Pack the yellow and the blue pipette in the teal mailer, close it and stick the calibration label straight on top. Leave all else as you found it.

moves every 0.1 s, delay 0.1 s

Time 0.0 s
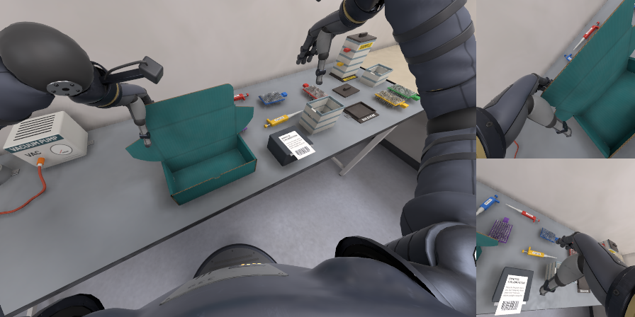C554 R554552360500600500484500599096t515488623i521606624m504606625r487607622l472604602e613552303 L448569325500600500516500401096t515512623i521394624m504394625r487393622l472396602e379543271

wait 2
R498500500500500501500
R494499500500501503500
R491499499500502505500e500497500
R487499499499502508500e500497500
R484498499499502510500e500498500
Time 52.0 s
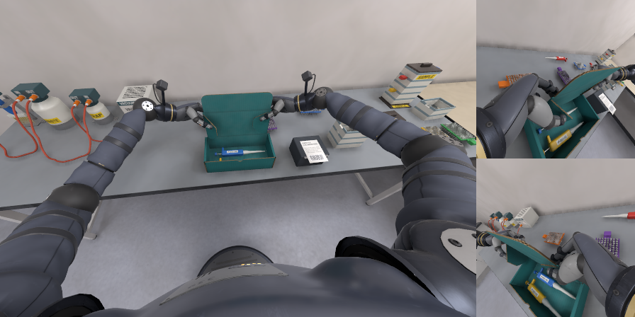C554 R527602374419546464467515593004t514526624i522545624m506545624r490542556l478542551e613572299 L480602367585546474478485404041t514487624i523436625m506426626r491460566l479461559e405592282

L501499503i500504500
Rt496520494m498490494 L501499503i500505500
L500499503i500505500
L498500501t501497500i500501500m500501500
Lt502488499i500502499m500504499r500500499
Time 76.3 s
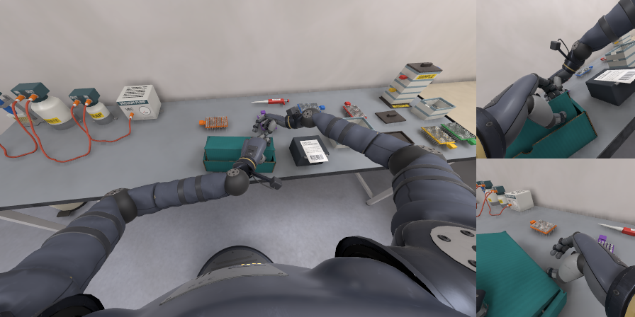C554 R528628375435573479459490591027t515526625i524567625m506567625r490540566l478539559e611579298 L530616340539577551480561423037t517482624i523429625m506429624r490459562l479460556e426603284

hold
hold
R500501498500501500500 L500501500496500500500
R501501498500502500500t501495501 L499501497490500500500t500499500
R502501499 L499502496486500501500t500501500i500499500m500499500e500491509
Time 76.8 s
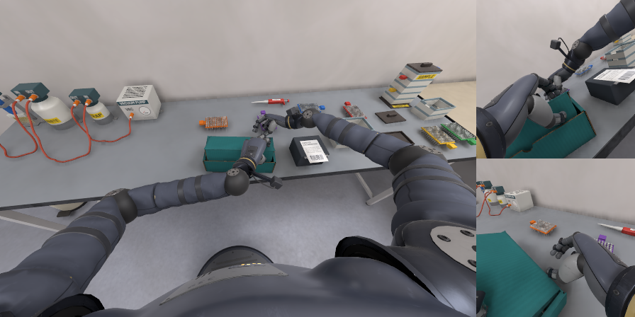C554 R528628375435573479460490591027t516525624i524567625m506567625r490540566l478539559e611579298 L529616339539579548481558421038t517482624i523429625m506428625r490459562l479460556e426603284

R501501501 L499503496485500501500t500502500i500498500m500499500e501489510
R500500502 L499503495485500501500t500504500i500497500m500498500
R499500503t499501500 L499503495485500500500t500505500i500496500m500498500
R500500503t499504499 L499504494486500500500t499511501i500487501m500489500r500500502l500500502
R500499503 L499505494487500501500t499508501m499489500
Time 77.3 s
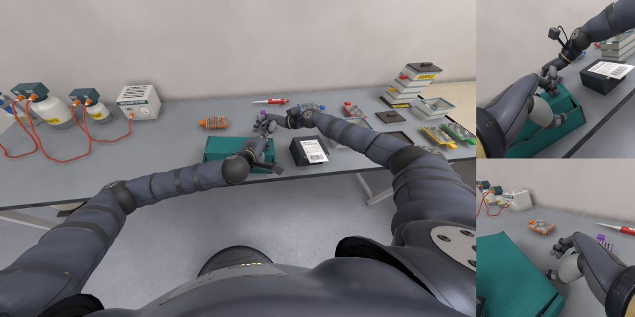C554 R528628376435573480461490592030t516522625i524567625m506567625r490540566l478539559e611579298 L529617335538589525481534408049t517486624i523424625m507420625r490459562l479460556e427599287

R500499503 L500506495490500501500i500491500m499490499r500500502
R500500504 L500508496493500500500m499494500r500500502l500500501
R501501504 L499511496496500500500
R500500504 L499513497498500500500m500500501l500501501
L500514499m500502501r500501501e499503497
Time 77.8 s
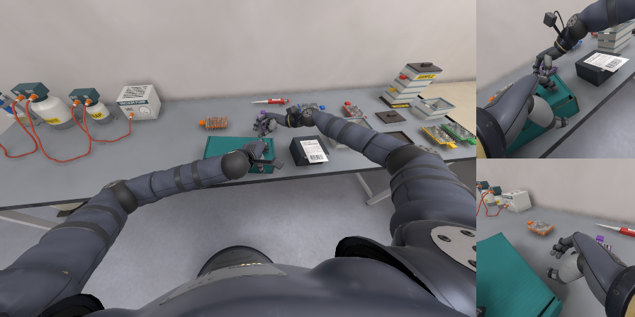C554 R528628377435573480461490592027t515525624i524567625m506567625r490540566l478539559e610580299 L528621332537592513480521404068t516493625i523413625m506407625r490459565l479460558e427599288

R500500501 L500513500
L500508500m500504500l500500501
Lm500505501
Lm499506501
Lm499507501
Lm499508501
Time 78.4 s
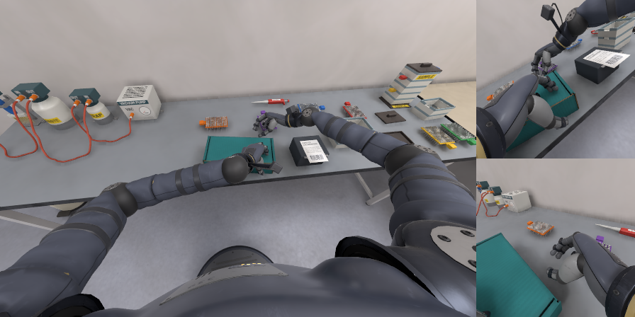C554 R528628378435573480461490592027t515525624i524567625m506567625r490540566l478539559e609580299 L528624332537592514480522404068t516493625i523413625m507408625r490460566l478461560e427600287

Lm499509501
Lm499510501
Lm499510501
R500491503t500491500i500510500m500510500 L500496498m499511500
R500476507t500487500i500514500m500513500e502484506 L499479496m499511500
R500465510i500511500 L491467499
R500461510m500505500 L478467506500501499500m500497500
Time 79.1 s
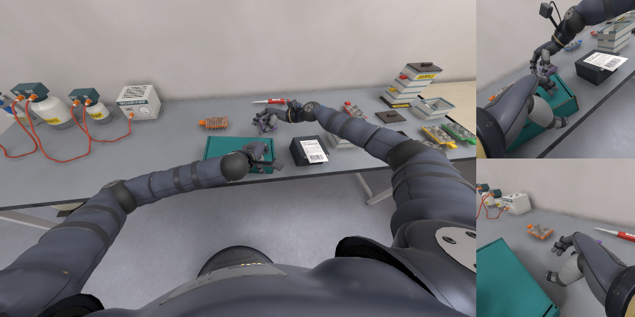C554 R528621380435573480461490592047t515516624i524578625m506578625r490540566l478539559e610577300 L528618331537592513480521404063t516493625i523413625m506419625r490460566l478461560e426598288

R500470507 L465477513m500494500e468483499
R500486503 L458488518500501498500e461485492
R500498501 L455495520500501498500t499501499e459488486
L454497521501501498500e461488484
L454497521501501498500
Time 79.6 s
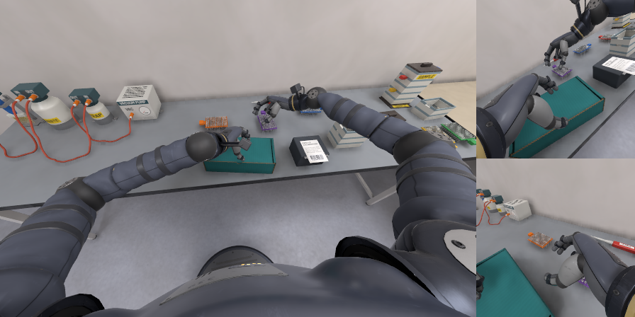C554 R528611382435573480461491592053t515512624i524580625m506581625r490540566l478539559e610571302 L507610340540591512479522405066t515493624i523413625m506413625r490460566l478461560e410591286

L454497521501501498500
L454496521501501498500
L454497521501501498500
L455497520
L455497520500501499500
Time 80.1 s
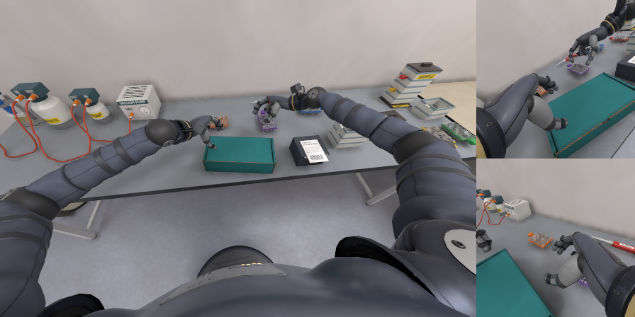C554 R528611382435573480461490592053t515512624i524580625m506581625r490540566l478539559e610571302 L482608352543589513478524405066t515494624i523413625m506413625r490460566l478461560e392583276

L454497521500502498500e481481488
L454497521501502498500e484482489
L454497521501501498500
L455498520501501498500
L455497521
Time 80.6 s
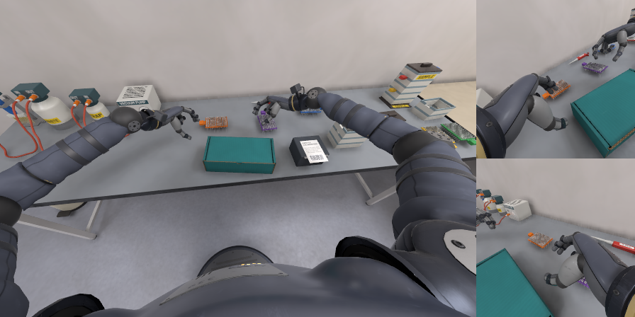C554 R528611382435573480461490592053t515512624i524580625m506581625r490540566l478539559e610571302 L457607364547588513477526406066t515494624i523413625m506413625r490460566l478461560e383575270

L455497521500501499500
L465498515500501499500
L484499507501501499500
hold
hold
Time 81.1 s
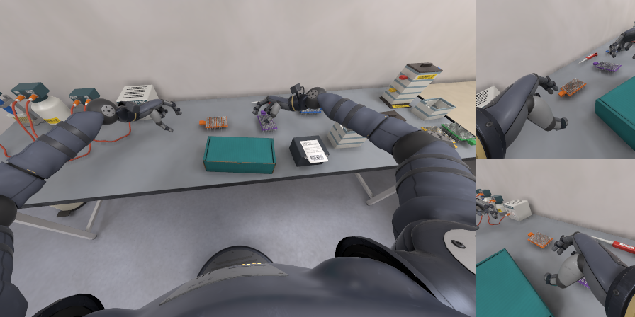C554 R529612382435573480461490592053t515512624i524580625m506581625r490540566l478539559e610571302 L441605372549586513476527407066t515494624i523413625m506413625r490460566l478461560e382574269

L501500499
hold
hold
R500499499
L500499499
hold
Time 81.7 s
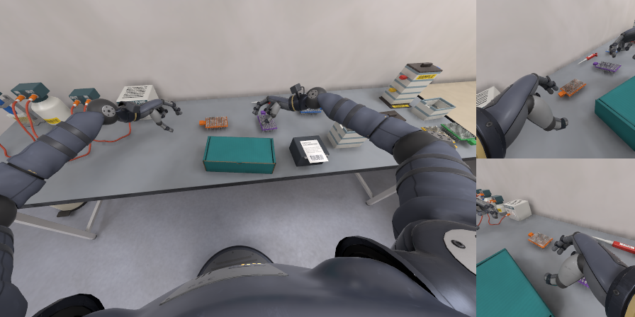C554 R528611382435573480461490592053t515512624i524580625m506581625r490540566l478539559e610571302 L441605371549586513476528407066t515494624i523413625m506413625r490460566l478461560e382574269

hold
L500500500
B499500499
B492500489
B479501472
R502498497 L503498498 B468501455
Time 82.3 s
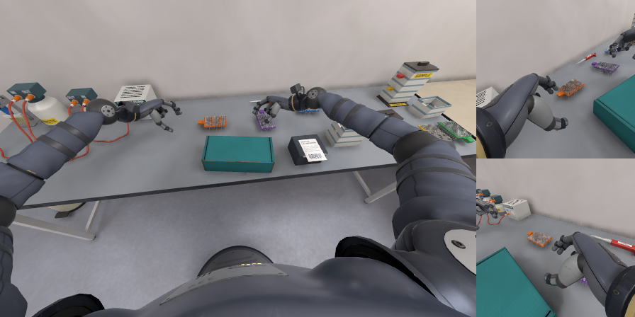C554 R529612382435573480461491592053t515512624i524580625m506581625r490540566l478539559e610571303 L441606371549586513476527407066t515494624i523413625m506413625r490460566l478461560e382574267

B463502449
R503497496 B465502453
B475501467
R496502503 B489500488
R494503504 L494504504
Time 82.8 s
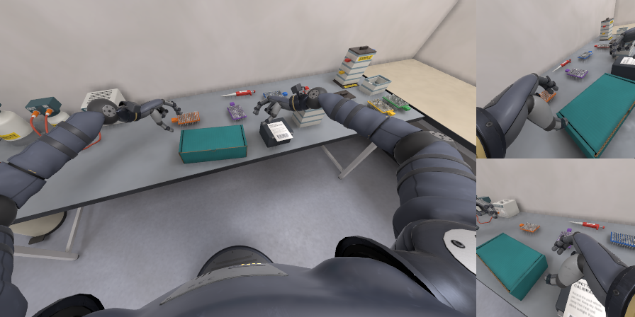C554 R529611383435573480461490592053t515512624i524580625m506581625r490540566l478539559e609571304 L441604372548587513476528407066t515494624i523413625m506413625r490460566l478461560e380574271

L496503503
hold
hold
hold
hold
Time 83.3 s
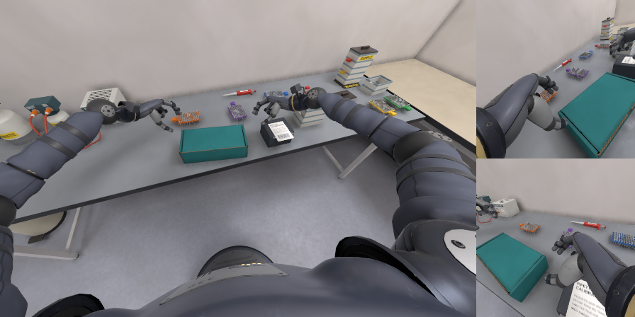C554 R528611382435573480461490592053t515512624i524580625m506581625r490540566l478539559e610571302 L441605372549586513476528407066t515494624i523413625m506413625r490460566l478461560e381574269

hold
hold
hold
R507491494506503497500
R513483488512506494500
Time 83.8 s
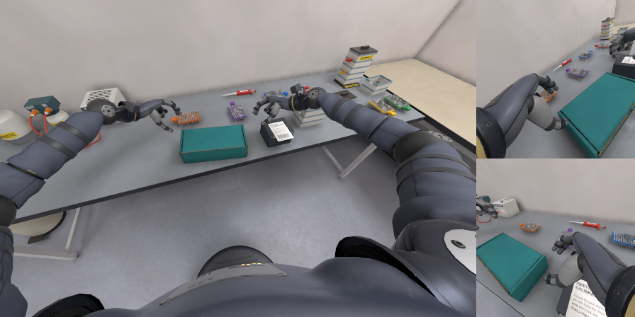C554 R529611382435574481461490592053t515512624i524580625m506581625r490540566l478539559e610571302 L441605371549586513476528407066t515494624i523413625m506413625r490460566l478461560e382574269

R516480484514507493500
R516483483514507493500
R517488483514507494500
R518494483513507494500
R519498482513507494500
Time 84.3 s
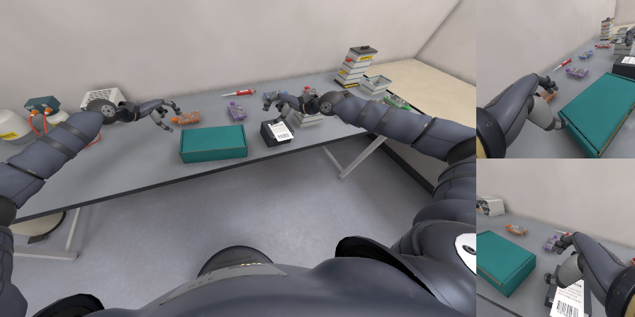C554 R538603375445583510471470591053t515512624i524580625m506581625r490540566l478539559e624561290 L441605371549586513476528407066t515494624i523413625m506413625r490460566l478461560e382574269

R519499481513506494500
R520500481513506493500
R521501482514507493500
R520505483514508493500
R518510484514508493500
